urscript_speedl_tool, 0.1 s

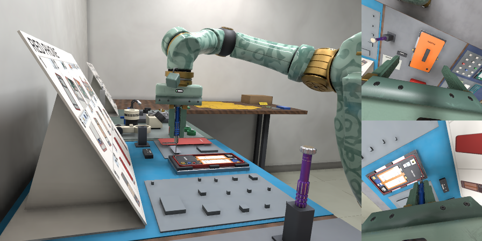R -4 143 627, 0 100 1, -100 0 -8, 13. L 232 -13 150, 0 100 0, 40 0 -91, 110. Base. Camera 221, 1 18 98, 100 -5 0

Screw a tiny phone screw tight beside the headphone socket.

speedl(in_tool([-0.007, -0.001, 0.000, 0.00, -0.01, 2.23]), a=5) # right
rq_move(239) # right
speedl(in_tool([0.000, 0.000, 0.000, 0.00, 0.00, 0.00]), a=5) # left
rq_move(0) # left
set_base([0.000, 0.000, 0.00])
